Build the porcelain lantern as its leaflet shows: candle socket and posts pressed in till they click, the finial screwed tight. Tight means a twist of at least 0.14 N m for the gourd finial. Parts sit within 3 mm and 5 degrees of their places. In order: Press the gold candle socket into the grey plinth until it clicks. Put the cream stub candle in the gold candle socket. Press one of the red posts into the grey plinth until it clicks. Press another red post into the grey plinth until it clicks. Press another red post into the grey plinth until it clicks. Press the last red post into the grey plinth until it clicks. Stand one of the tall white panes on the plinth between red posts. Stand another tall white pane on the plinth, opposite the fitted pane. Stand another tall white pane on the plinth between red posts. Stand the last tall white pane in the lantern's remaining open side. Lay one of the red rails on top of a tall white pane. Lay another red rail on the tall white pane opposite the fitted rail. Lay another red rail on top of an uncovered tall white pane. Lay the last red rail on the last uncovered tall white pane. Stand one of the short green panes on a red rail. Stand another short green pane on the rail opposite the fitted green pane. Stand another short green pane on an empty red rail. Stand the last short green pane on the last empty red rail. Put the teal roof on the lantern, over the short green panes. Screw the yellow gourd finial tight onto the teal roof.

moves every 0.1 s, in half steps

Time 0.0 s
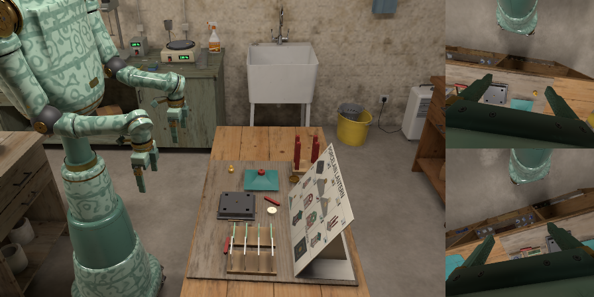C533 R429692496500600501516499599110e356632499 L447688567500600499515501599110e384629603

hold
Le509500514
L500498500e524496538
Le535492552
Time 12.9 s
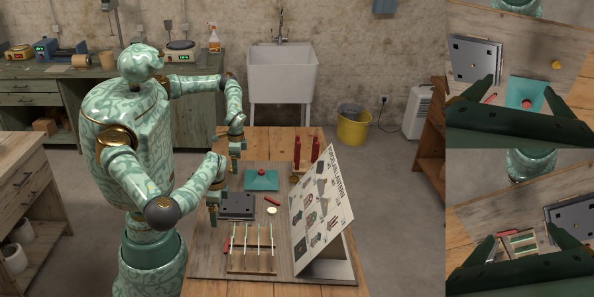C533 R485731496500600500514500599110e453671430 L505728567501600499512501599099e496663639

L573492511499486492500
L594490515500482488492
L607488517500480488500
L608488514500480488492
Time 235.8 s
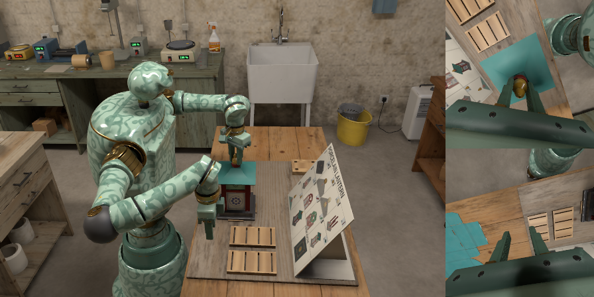C533 R483702444500600500507500600039e419663413 L503700532500600500428500569027e505671600

L500500500500510500500
L500500500500522500500
L500500500500526500500
L500500500500524500500
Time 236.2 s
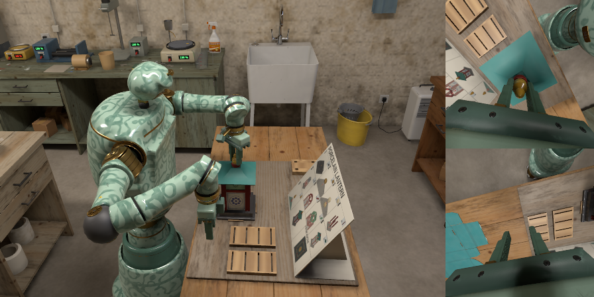C533 R483702444500600500507500600039e419663413 L503700532500600500439500579027e505673599

L500500500500516500500
hold
hold
L500500500500510500500
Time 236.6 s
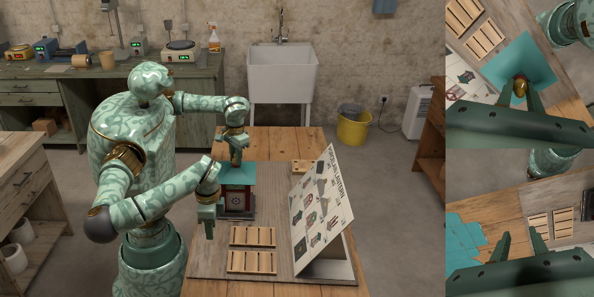C533 R483702444500600500507500600039e419663413 L503700532500600500442500582027e505673599

L500500500500522500500
L500500500500526500500
L500500500500526500500
L500500500500516500500
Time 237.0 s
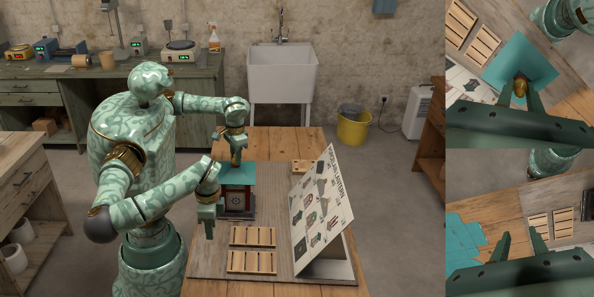C533 R483702444500600500507500600039e419663413 L503700532500600500459500591027e505675598

hold
hold
L500500500500502500511
hold
L500498500500500500500
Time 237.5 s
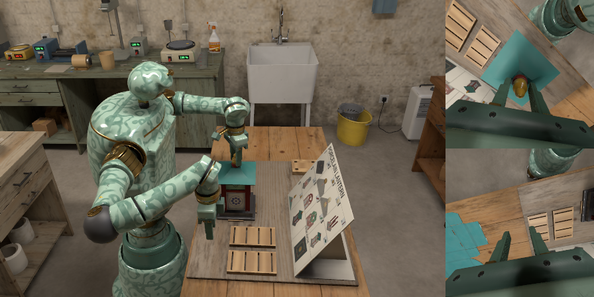C533 R483702444500600500507500600039e419663413 L503700532499600500460500592038e505675598

L498498502
L498498502500476500500
L498498500500434500500
L498496500500404500500e502470512
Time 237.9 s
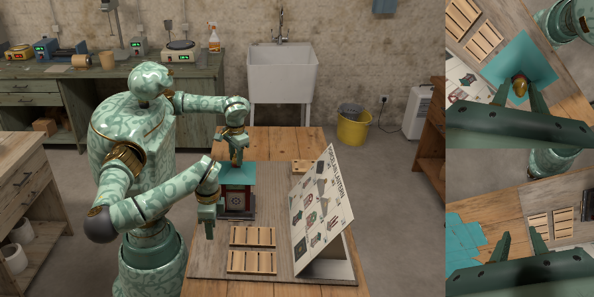C533 R483702444500600500507500600039e419663413 L503700532499600500440500580038e505672599

L500496502500396500500
L500496502500394500500
L498496500500394500500
L498498500500396500500
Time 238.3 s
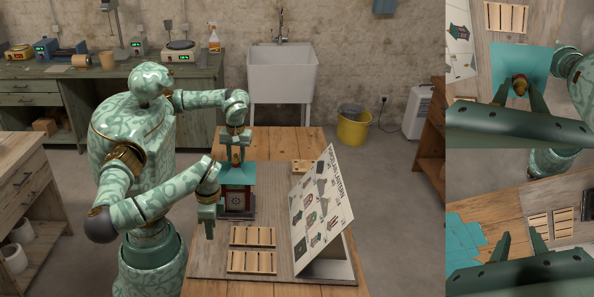C533 R483702444500600500508500600039e419663413 L503699532500600500401500512038e505663602

L498498500500396500500
L500498500500394498500e493460507
L500498500500396500500
L498498500498396500500
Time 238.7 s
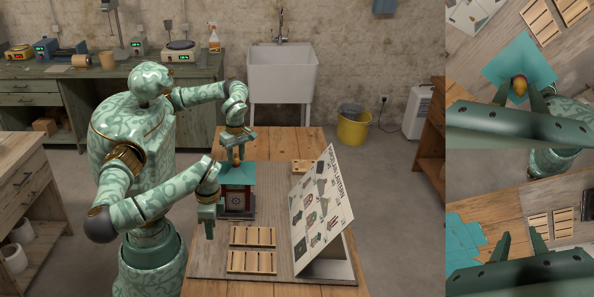C533 R483702444500600500507500600039e419663413 L503699532500600500422500438038e503654604

L498498502500396500500
L498498502500396500500
L498498500500396500500
L498498500500394500500
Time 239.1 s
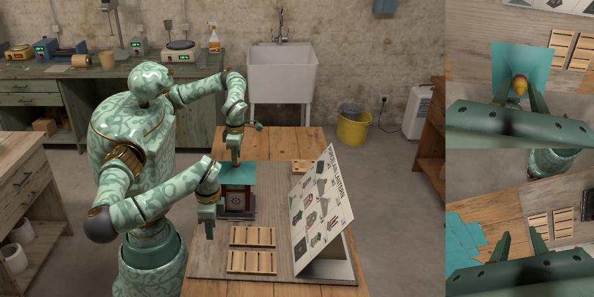C533 R483702444500600500507500600039e419663413 L503699532500600500490500400038e500644605

L498498500500396500500
L498498500500396500500
L500498500500394500500e472448491
L500498500500396500500
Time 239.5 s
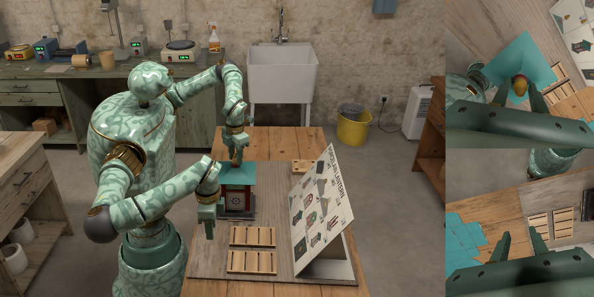C533 R483702444500600500507500600039e419663413 L503699532500600500565500424038e495634604

L498498500500396500500
L498500500500396500500
L500498500500394500500e486482492
L498498500500396500500e500500500
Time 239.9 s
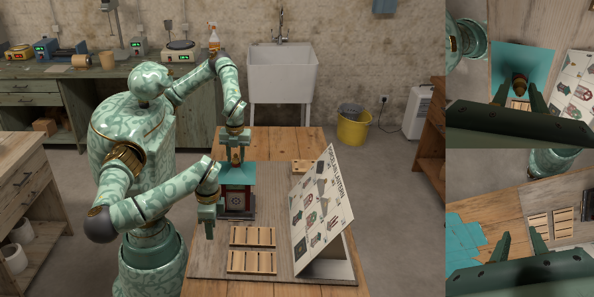C533 R483702444500600500507500600039e419663413 L503699532500600500600500493038e490626601

L498500502500396502500e498498498
L500500502500396502500e495494497
L500498500500396500500e497496496
L498498500500418500500e500500500
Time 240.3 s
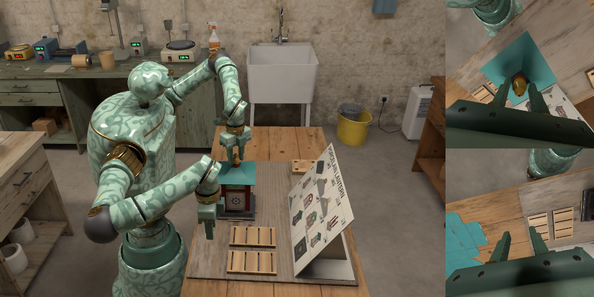C533 R483702444500600500507500600039e419663413 L503699532499600500581501559038e490625601

L498500500500460500500
hold
hold
L498498500500502500463
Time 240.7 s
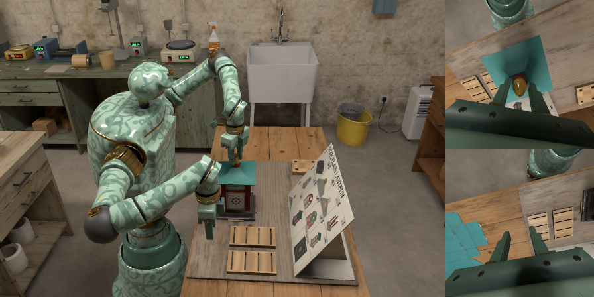C533 R483702444500600500508500600039e419663413 L503699532500600500562500579038e489625601

hold
hold
hold
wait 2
L500500500500516500500
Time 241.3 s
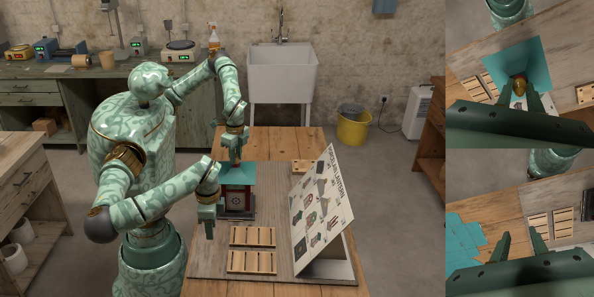C533 R483702444500600500507500600039e419663413 L503699532500600500562500578027e489625601

L500500500500534500500
L500500500500550500500
L500500500500564500500
L500500500500584500500
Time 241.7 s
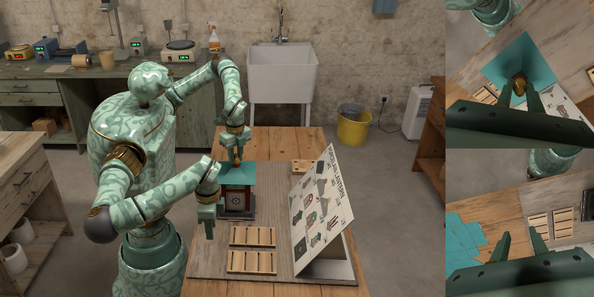C533 R483702444500600500507500600039e419663413 L503699532500600500586500551027e493630603

L500500500500600500500
L500500500500606500500
L498500500498608500500
L498500500498608500500
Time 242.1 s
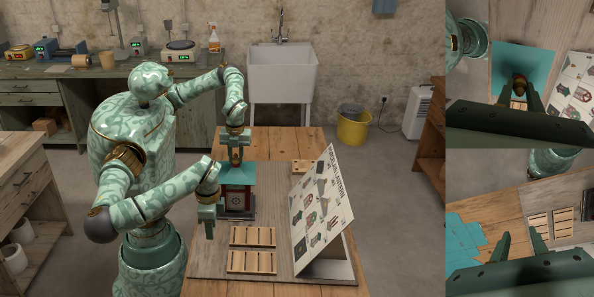C533 R483702444500600500507500600039e419663413 L503699532500600500597500475027e499640605

L500500500500608500500
L500500500500610500500
L500500500500608500500
L498500500500608500500
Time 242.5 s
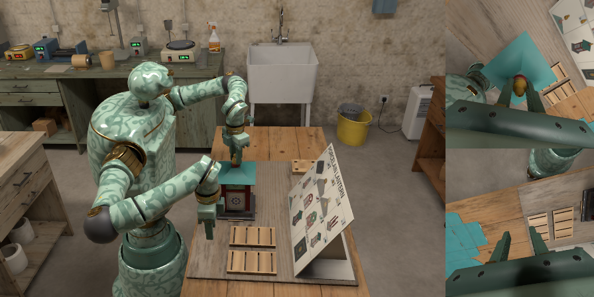C533 R483702444500600500507500600039e419663413 L503699532500600500547500412027e503651604

L498500500500610500500
L498500500500610500500
L498500500500608500500
L498500500500608500500
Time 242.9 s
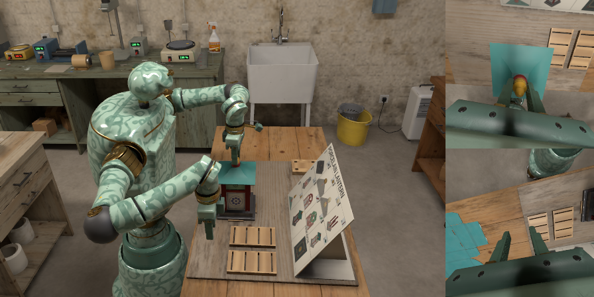C533 R483702444500600500508500600039e419663413 L503699532500600500467500406027e504661603

L500500500500606500500
L500500500500582500500e501522494
L498500500500558500500e500504500
L498500500500548500500e500498502
